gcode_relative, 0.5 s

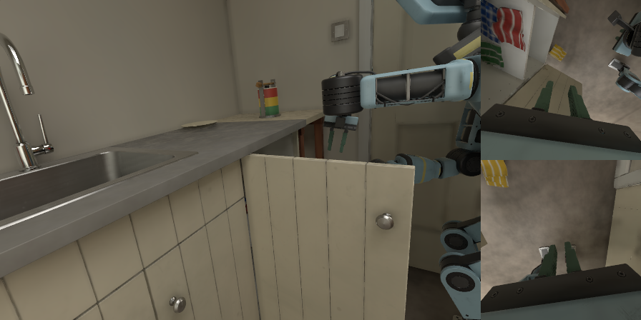R 369 -47 492, -5 -1 -100, 15 -99 0, 17. L 502 102 816, 13 22 -97, -96 -22 -18, 31. Base. Camera 197 1025 1064, 62 -74 -26, -78 -61 -12

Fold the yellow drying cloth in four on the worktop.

T2 G91 G1 X8.1 Y-11.8 Z-30.5 A10.7 B-8.7 C-2.8 S30.6
